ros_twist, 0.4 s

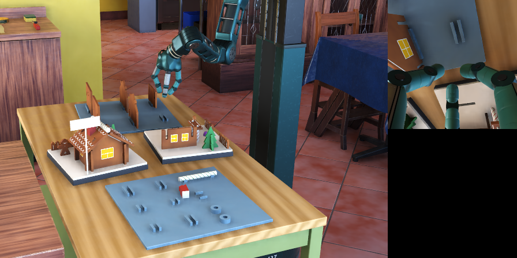R 451 144 140, 10 -14 -99, -61 77 -17, 26, tips 0 -21 153, 18 11 153, -18 11 153. Base. Camera 1156 2061 783, -37 -86 -36, -92 39 2

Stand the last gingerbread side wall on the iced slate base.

twist: {linear: {x: -0.023, y: -0.223, z: -0.014}, angular: {x: -0.09, y: 0.13, z: -0.21}}
gripper: {position: 0.026}
thumb: {thumb_x: 0.000, thumb_y: 0.000, thumb_z: 0.000}
index: {index_x: 0.000, index_y: 0.000, index_z: 0.000}
middle: {middle_x: 0.000, middle_y: 0.000, middle_z: 0.000}
cmd_vel: {linear: {x: 0.000, y: 0.000}, angular: {z: 0.000}}
